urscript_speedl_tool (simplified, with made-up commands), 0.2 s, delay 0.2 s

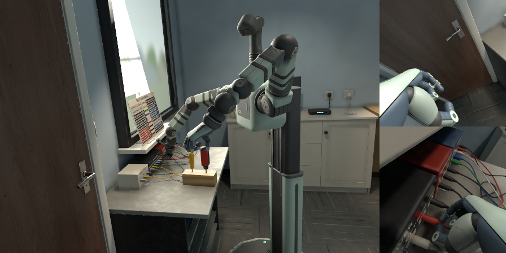R -239 698 1817, -55 83 -4, 35 27 90, 0, tips 13 31 91, 16 45 91, 6 38 53, -9 36 47. L -1 333 916, -2 99 17, 100 0 8, 13, tips 14 -21 91, 14 -58 92, 6 -37 62, -8 -34 56. Base. Camera 739, -2 25 97, 100 8 0

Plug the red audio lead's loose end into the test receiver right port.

right: speedl(in_tool([-0.010, 0.007, -0.002, 0.00, 0.00, 0.00]), a=5)
right: rq_move(254)
right: set_thumb([-0.003, -0.036, 0.016])
right: set_index([-0.010, 0.048, 0.019])
right: set_middle([0.000, -0.003, 0.017])
right: set_ring([0.000, -0.008, 0.018])
left: speedl(in_tool([0.002, -0.002, 0.000, 0.00, 0.00, 0.00]), a=5)
left: rq_move(211)
left: set_thumb([0.000, 0.000, 0.000])
left: set_index([0.000, 0.000, 0.000])
left: set_middle([0.000, 0.000, 0.000])
left: set_ring([0.000, 0.000, 0.000])
set_base([0.001, -0.001, 0.00])
